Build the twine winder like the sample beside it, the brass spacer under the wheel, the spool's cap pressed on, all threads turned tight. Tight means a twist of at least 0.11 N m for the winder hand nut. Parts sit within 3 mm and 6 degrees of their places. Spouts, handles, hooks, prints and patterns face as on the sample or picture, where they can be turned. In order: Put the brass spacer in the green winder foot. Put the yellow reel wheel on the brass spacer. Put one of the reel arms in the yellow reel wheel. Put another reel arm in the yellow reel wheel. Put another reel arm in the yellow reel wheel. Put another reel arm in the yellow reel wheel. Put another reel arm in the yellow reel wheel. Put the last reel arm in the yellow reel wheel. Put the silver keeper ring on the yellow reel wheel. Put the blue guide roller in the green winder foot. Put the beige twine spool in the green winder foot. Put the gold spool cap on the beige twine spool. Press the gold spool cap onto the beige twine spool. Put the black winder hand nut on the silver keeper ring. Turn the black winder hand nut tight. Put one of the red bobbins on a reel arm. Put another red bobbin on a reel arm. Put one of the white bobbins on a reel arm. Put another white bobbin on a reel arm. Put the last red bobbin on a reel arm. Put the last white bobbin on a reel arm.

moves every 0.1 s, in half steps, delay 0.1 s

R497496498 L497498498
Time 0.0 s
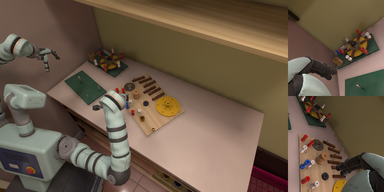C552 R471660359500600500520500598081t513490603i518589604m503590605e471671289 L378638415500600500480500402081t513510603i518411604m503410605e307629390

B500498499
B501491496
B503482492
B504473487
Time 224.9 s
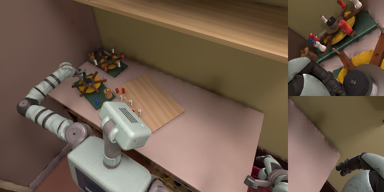C552 R591645284500600500553500585081t513490603i518589604m503590605e567654214 L390706452499600500476500403000t513471602i517464602m504468600e352663364

L505494496500520500500i499507497
L507496498
L508494496501502498500t501494498i499503498m500499501
Lt500503501i500498501m501495503
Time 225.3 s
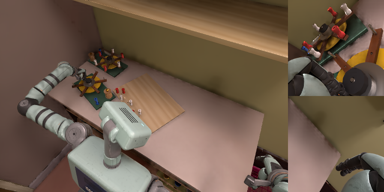C552 R591645284500600500553500585081t513490603i518589604m503590605e567654214 L389706453498600500465499406000t513470602i518465603m504467600e352664364

Lt499509502i501495502m501493504
Li502495502
Lt500505501i502496502
L502496497500500500500t501492497i500501499m499503498
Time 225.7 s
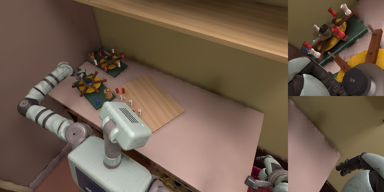C552 R591645284500600500553500585081t513490603i518589604m503590605e567654214 L390706453499600500465500406003t512477604i518464603m505461604e352664364

Lt502481493i499505497m499508495
Lt503480493i498507497m499509495
Lt502486495i498504498m500506497
Li498503498
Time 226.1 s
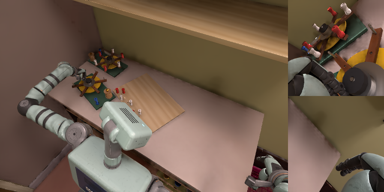C552 R591645284500600500553500585081t513490603i518589604m503590605e567654214 L389706453498600500465499406000t512470601i519465603m504466601e352664364

Lt502490496m500503498
Lt501496499i500499500m500499500
Lt501500499i502495501m500496501
Lt500511501i504481504m501481504
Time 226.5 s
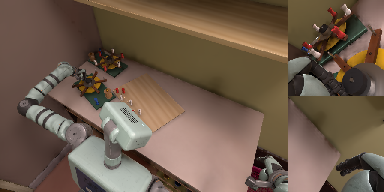C552 R591645283500600500553500585081t513490603i518589604m503590605e567654214 L390706452498600500465499406000t512470602i518464603m504466602e352664364

Lt499521502i503469504m500470504
L504496498t500521503i502466503m501470503
Li500474499m501480500
Li499488498
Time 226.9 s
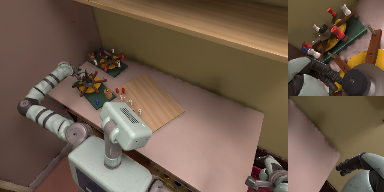C552 R591645283500600500553500585081t513490603i518589604m503590605e567654214 L390706453498600500465499406042t512489604i521434607m505435606e352664364

Lt500502500i499498499
hold
Lt500499500i500502500
Lt501499500i500502500
hold
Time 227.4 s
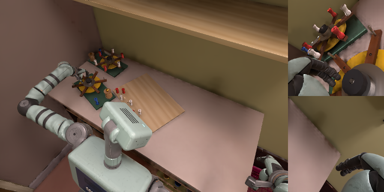C552 R591645283500600500553500585081t513490603i518589604m503590605e567654214 L390706452499600500465500406051t512492604i520429605m505429605e352664364

hold
L498496499500492500500
L498496499500480500500
L500496497500464500500
L501496498501448498500
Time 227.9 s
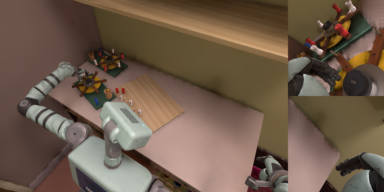C552 R591645283500600500553500585081t513490603i518589604m503590605e567654214 L390706453499600500476499403050t513492604i520430605m505429605e352663364

L501496498501438498500
L501496498500432500500
L501496498500428500500
L500496500501428498500
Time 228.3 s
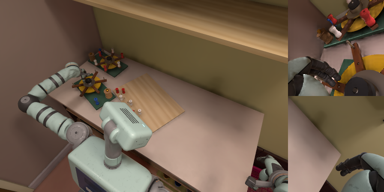C552 R591645283500600500553500585081t513490603i518589604m503590605e567654214 L390705452499600499524500403050t513492604i520430605m505429605e354660366

L501496498501434498500
L503496500501438498500
L503496502500452500500t503498500
L503496502500468500500t506496500
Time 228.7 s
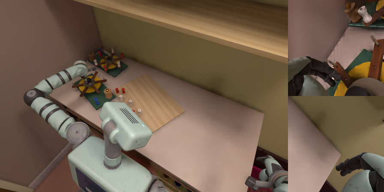C552 R591645283500600500553500585081t513490603i518589604m503590605e567654214 L390705452500600500567500426054t507496604i520430605m506429605e359657374

L503498502500482500500t509494501
L502498501500492500500t511492501
Lt513490501
Lt514489501
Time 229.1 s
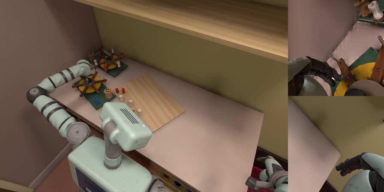C552 R591645283500600500553500585081t513490603i518589604m503590605e567654214 L390705452499600501575501433056t506498603i520430605m506429605e361657377

Lt514488501
L499498504t515486501
Lt512492501i500502500m500502500
Lt506496501i500505500m500505500
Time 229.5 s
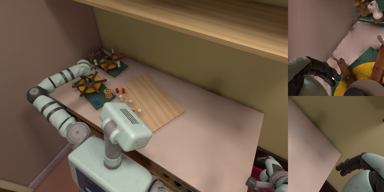C552 R592645283500600500553500585081t513490603i518589604m503590605e567654214 L391705452499600500574501433057t509499604i520430605m506430605e361657377

Lt504498501i500505500
Lt504498501i500505500m500505500
Lt504498501i500505500m500505500
Lt504498501i500505500m500505500
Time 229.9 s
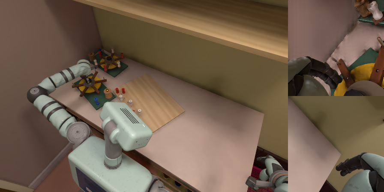C552 R592645283500600500553500585081t513490603i518589604m503590605e567654214 L391705453499600500575501433056t509503604i520435605m505435605e362657378

Li500505500m500505500
Lt504498501i500505500m500505500
Li500505500m500505500
Lt503498501i500505500m500505500
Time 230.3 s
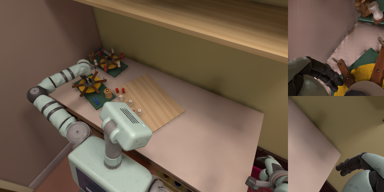C552 R591645283500600500553500585081t513490603i518589604m503590605e567654214 L391705453500600500575501434051t510505604i520441605m505441605e362657378

Li500505500m500505500
Lt503498501i500505500m500505500
Li500505500m500505500
Lt502499501i500505500m500505500
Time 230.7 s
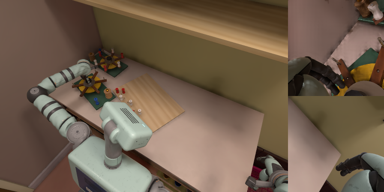C552 R591645283500600500553500585081t513490603i518589604m503590605e567654214 L391705453500600500575500434046t510505604i520447605m505447605e362657378

Li500505500m500505500
Lt502499500i500505500m500505500
Lt502500500i500506500m500505500
Li500506500m500505500
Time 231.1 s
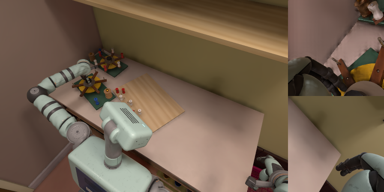C552 R591645283500600500553500585081t513490603i518589604m503590605e567654214 L391705453500600500575500434040t511506604i520453606m505453605e361657377

Lt501494502i499502499m500502499
Lt501485503i498504497m499504497
Lt501474502i497508495m499507495
Lt502471501i498508494m499508495
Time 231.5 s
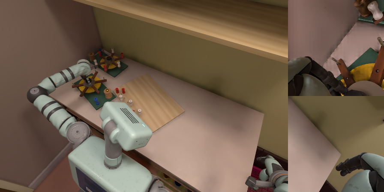C552 R591645283500600500553500585081t513490603i518589604m503590605e567654214 L391705453500600500575500434033t511504605i519459605m505458604e362657377

Li498508495
Lt507478500
Lt510481500i498508496
Lt511482500
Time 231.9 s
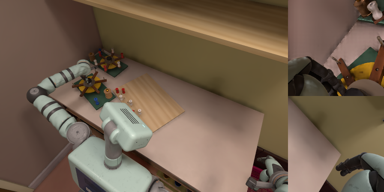C552 R592645283500600500553500585081t513490603i518589604m503590605e567654214 L391705452500600500575500433020t505495605i518460603m504465599e361657377

Lt512482500
hold
hold
Lt513482500
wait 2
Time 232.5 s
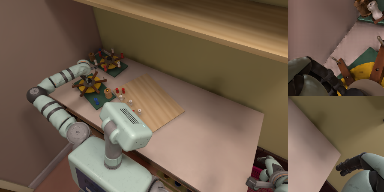C552 R592645283500600500553500585081t513490603i518589604m503590605e567654214 L391705452500600500574500433021t506496605i519460603m504465599e361657377

Lt514481500
L498498503501506498500
L498498503501516498500i498507497
L496496505500524500500
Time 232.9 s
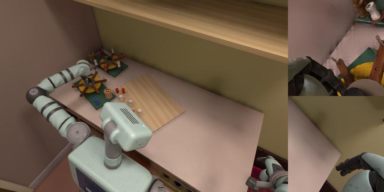C552 R592645283500600500553500585081t513490603i518589604m503590605e567654214 L391705452500600501571500430021t508496605i519460603m504465599e361657377

L498498503500530500500t512481500
L498498503500534500500e483512482
L498498503500538500500
L498498503501538498500t506480499
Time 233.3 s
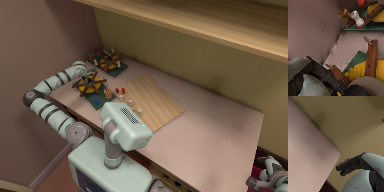C552 R592645283500600500553500585081t513490603i518589604m503590605e567654214 L391705452500600500552500415022t514496606i518460604m504465599e358658373

L497498500500536500500t504481499
L497498500500530500500t502481499
L497498500501524498500t500483499i498510495m500501500
L496498499501516498500t499484499
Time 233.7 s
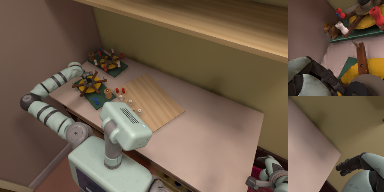C552 R592645283500600500553500585081t513490603i518589604m503590605e567654214 L391705453500600500529500404020t517494606i518458604m504465599e355660369

L497498498500506500500t498484499
Lt498472494i498516494m499507499
Lt497473494
Li497517492
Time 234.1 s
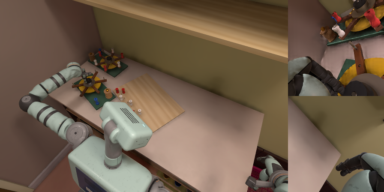C552 R592645283500600500553500585081t513490603i518589604m503590605e567654214 L391705453500600501525500403015t515490606i519457606m504469599e354660367

L498496499500508500500t502479494i495516491
L502496497500518500500t503484495i496510495
L505492496500528500500
L505492496500534500500i499503499m500498500
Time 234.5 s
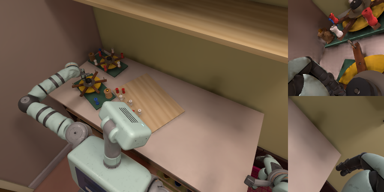C552 R591645284500600500553500585081t513490603i518589604m503590605e567654214 L389706453500600500516500401000t513473602i518467602m504471600e353661366

L505494496501536498500t502487496
L506494495501538498500
L508494496500538500500i498503498
L508494496500538500500
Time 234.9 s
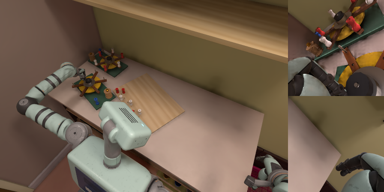C552 R591645284500600500553500585081t513490603i518589604m503590605e567654214 L389706453500600500488500401000t513471602i519466602m504468600e352662364

L506494495501532498500
L506492495501526498500e499510502
L506492495500516500500
Lt502494498i499500500m500498501
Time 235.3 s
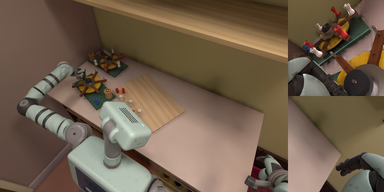C552 R591645284500600500553500585081t513490603i518589604m503590605e567654214 L390706453500600500467500406000t512472602i518467602m504468600e352663364

Lt501502500i501496501m501495503
Lt500511502i502492503m501492505
hold
Lt500507501
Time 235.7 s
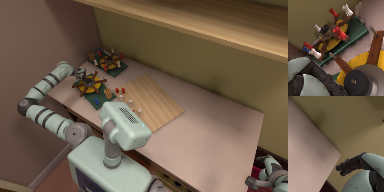C552 R591645283500600500553500585081t513490603i518589604m503590605e567654214 L390705453500600500466500406001t512478604i518466602m505463603e352664364

Lt500504500i503488504m501493501
Lt500507500i505477505m501481502
Lt500509500i503467503m500476501
Li502469501m500476500
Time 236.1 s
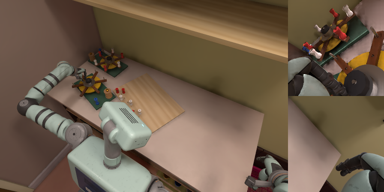C552 R591645283500600500553500585081t513490603i518589604m503590605e567654214 L390705453500600500466500406020t512485604i520456606m506450606e352663364

Li499476496m500484499
Li499490497
Li499497500
Li500501501
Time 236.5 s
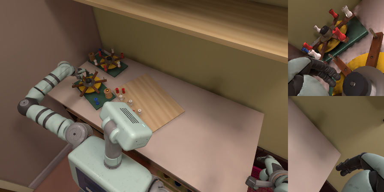C552 R591645283500600500553500585081t513490603i518589604m503590605e567654214 L391705453500600500466500406050t512491604i520428604m506430605e352664364

hold
hold
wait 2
L500498497500492500500
L500498497500480500500
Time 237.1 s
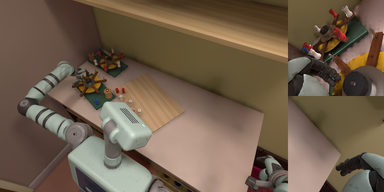C552 R591645283500600500553500585081t513490603i518589604m503590605e567654214 L390705453500600500466500406050t512491604i520429606m506430605e352664364

L500496497500462500500
L500496500500448500500
L501496498500438500500
L501496498500430500500e515490524
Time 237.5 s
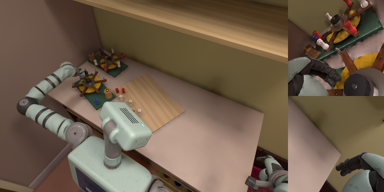C552 R591645283500600500553500585081t513490603i518589604m503590605e567654214 L390705453500600500492500400050t512491604i520429606m506429605e352661364

L498498499502428501500
L500498500502428501500
L501496498501434498500
L501496498501440498500t503499501
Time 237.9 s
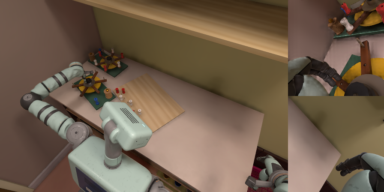C552 R591645283500600500553500585081t513490603i518589604m503590605e567654214 L390705453500600500545500411050t510492604i520429606m506429605e356659371

L503496500500454500500t506498501
L503498502500468500500t508497501
L502498501498482499500t510494501
Lt512492501
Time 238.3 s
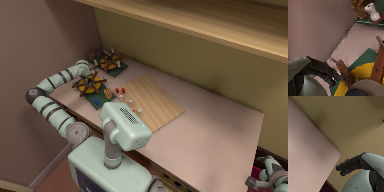C552 R591645283500600500553500585081t513490603i518589604m503590605e567654214 L390705452500600501573501432055t506497604i520429606m506429605e361657377

Lt513491501
Lt514489501
Lt515488501
Lt515487500
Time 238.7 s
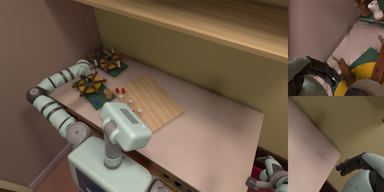C552 R591645283500600500553500585081t513490603i518589604m503590605e567654214 L390705452500600500575500433056t507498604i520429606m506429605e361657377

L501498506t510495501i500503500m500503500
Lt505498501i500505500m500505500
Lt504498501
Lt503498501i500505500m500505500
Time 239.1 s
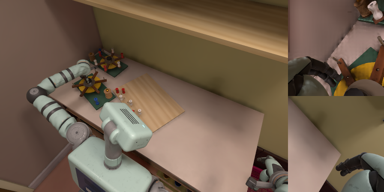C552 R592645283500600500553500585081t513490603i518589604m503590605e567654214 L391705452500600500574500433057t510501604i520432606m506432605e361657377

Lt504498501i500505500m500505500
Lt504498501i500506500m500505500
Li500506500m500505500
Lt503498501i500506500m500505500
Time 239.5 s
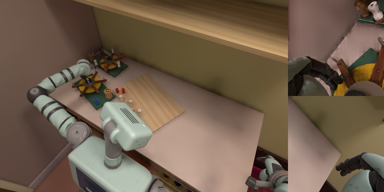C552 R591645283500600500553500585081t513490603i518589604m503590605e567654214 L391705453500600500575500434054t509505604i520438606m506438605e361657377

L500498500500500500500i500506500m500505500
Lt503498501i500506500m500505500
Li500506500m500505500
Lt503498501i500506500m500505500
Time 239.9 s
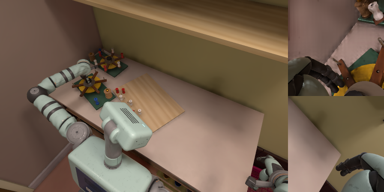C552 R591645283500600500553500585081t513490603i518589604m503590605e567654214 L391705453500600500575501434048t510505604i520445606m506444605e361657378

Lt502499501i500506500m500505500
Li500506500m500505500
Lt502499500i500507499m500505500
Lt502500500i500506499m500505500
